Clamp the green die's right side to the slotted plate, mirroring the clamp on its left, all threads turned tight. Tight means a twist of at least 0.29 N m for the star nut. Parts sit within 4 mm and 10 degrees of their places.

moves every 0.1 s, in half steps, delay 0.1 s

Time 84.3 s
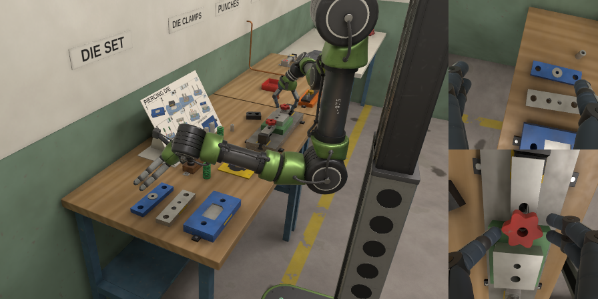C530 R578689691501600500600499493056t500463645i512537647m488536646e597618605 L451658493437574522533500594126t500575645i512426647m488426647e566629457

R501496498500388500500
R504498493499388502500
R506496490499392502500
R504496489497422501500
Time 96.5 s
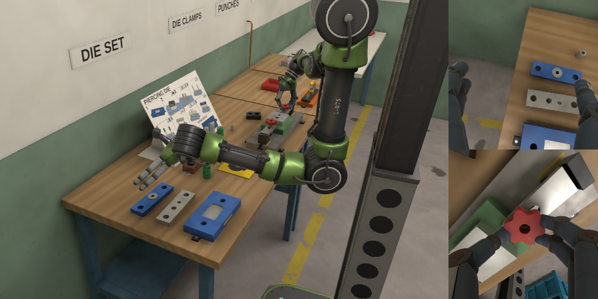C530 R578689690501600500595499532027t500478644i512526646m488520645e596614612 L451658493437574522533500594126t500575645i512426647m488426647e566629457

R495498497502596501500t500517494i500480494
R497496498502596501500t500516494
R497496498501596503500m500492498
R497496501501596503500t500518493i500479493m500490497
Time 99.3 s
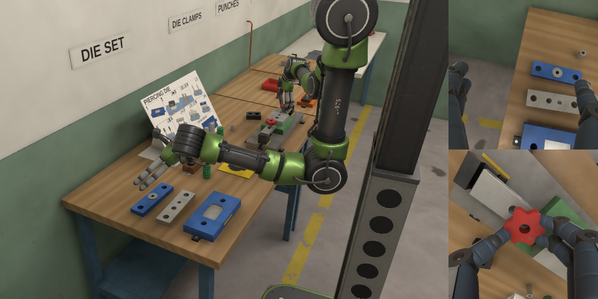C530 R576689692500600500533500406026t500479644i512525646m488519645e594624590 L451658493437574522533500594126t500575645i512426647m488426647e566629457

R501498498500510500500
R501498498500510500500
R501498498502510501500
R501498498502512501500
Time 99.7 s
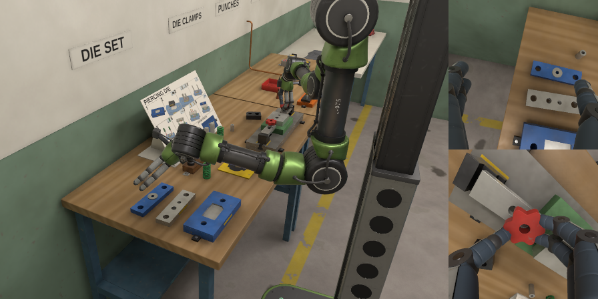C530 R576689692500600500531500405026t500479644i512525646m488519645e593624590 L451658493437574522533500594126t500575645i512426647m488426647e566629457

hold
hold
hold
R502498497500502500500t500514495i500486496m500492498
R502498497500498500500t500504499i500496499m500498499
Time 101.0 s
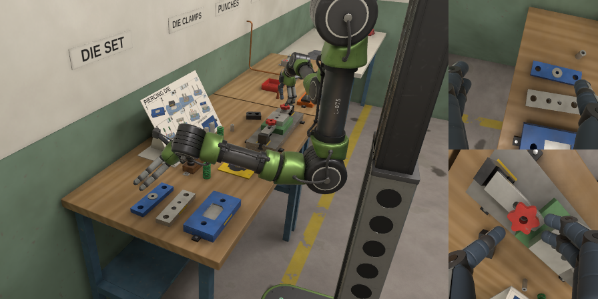C530 R578678690501598517548515414054t500465646i512537647m488534647e596628576 L451658493437574522533500594126t500575645i512426647m488426647e566629457

R510430450566456499500
R501430452565464503500
R495446460558474504500
R496466472547482502500
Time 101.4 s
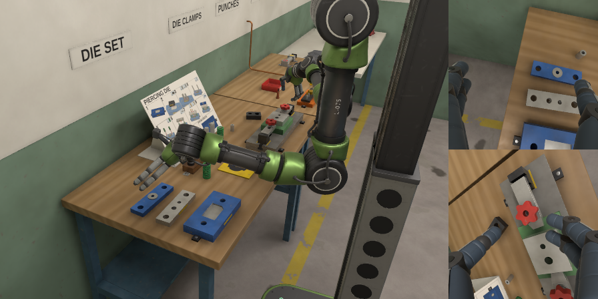C530 R579666682492585552568543441055t500463646i512536647m488536647e598629554 L451658492437574522533500594126t500575645i512426647m488426647e566629457

R499484486531490502500
hold
hold
hold
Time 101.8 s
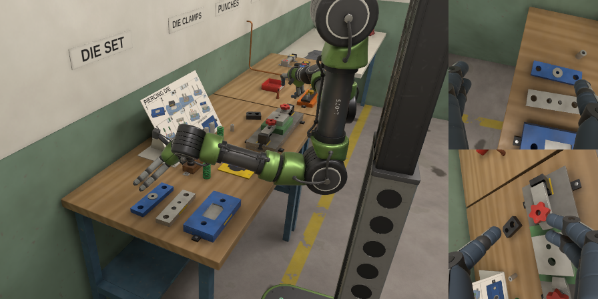C530 R578663680488574566571553453055t500463645i512536647m488536647e597628549 L451658492437574522533500594126t500575645i512426647m488426647e566629457

R501500498
hold
hold
hold
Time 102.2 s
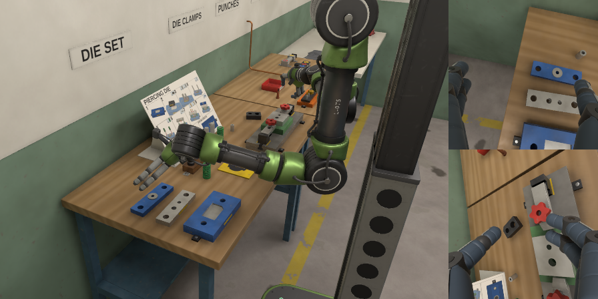C530 R578663680488574566571553453055t500463645i512536647m488536647e597628549 L451658493437574522533500594126t500575645i512426647m488426647e566629457

hold
hold
hold
hold
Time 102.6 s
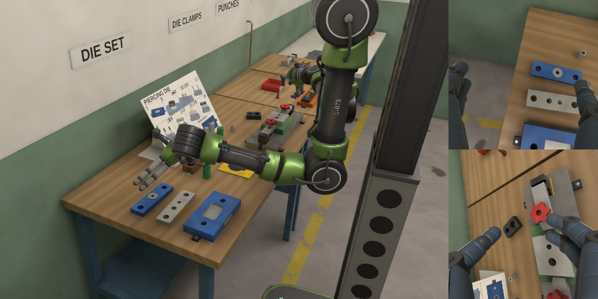C530 R578663680488574566571553453055t500463645i512536647m488536647e597628549 L451658492437574522533500594126t500575645i512426647m488426647e566629457

hold
hold
hold
hold
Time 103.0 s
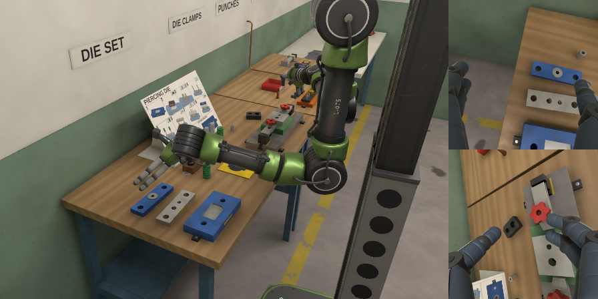C530 R578663680488574566571553453055t500463645i512536647m488536647e597628549 L451658493437574522533500594126t500575645i512426647m488426647e566629457

done
